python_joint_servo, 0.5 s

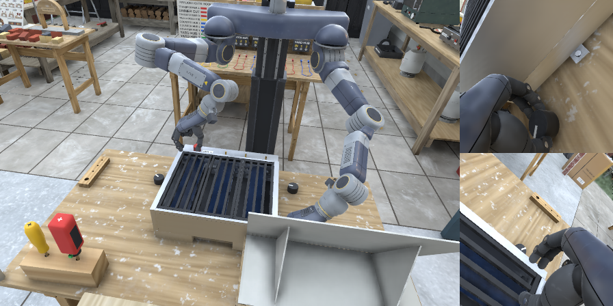R joints 36 99 -100 100 77 -110 145, 456 -239 179, 0 0 -100, 10 -99 0, 40, tips 15 19 125, 24 74 125, 6 74 125, -10 40 66, -21 39 59. L joints 22 68 -76 35 104 -62 -95, 655 139 22, 24 1 -97, -2 100 0, 30, tips 15 -23 124, 25 -69 125, 5 -68 125, -10 -40 60, -21 -40 54. Torso joints 576. Base. Camera 1216 -5 761, -79 -10 -61, -15 99 4
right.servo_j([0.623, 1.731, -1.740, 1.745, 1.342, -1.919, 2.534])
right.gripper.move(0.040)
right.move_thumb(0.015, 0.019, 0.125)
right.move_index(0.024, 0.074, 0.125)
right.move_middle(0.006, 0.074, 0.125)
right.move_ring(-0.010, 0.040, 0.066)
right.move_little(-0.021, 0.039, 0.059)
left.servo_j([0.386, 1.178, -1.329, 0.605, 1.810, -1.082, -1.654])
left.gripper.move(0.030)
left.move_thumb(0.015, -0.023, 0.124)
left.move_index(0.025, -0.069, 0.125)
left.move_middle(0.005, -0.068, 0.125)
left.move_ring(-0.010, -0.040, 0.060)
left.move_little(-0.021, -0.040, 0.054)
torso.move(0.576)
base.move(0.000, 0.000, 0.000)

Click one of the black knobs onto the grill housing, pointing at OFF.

right.move_thumb(0.015, 0.019, 0.124)
right.move_index(0.024, 0.075, 0.125)
right.move_ring(-0.010, 0.040, 0.065)
left.servo_j([0.416, 1.306, -1.341, 0.678, 1.863, -1.214, -1.619])
left.gripper.move(0.016)
left.move_thumb(0.018, -0.060, 0.110)
left.move_index(0.022, -0.051, 0.119)
left.move_middle(0.005, -0.051, 0.118)
left.move_ring(-0.010, -0.041, 0.057)
left.move_little(-0.021, -0.041, 0.052)
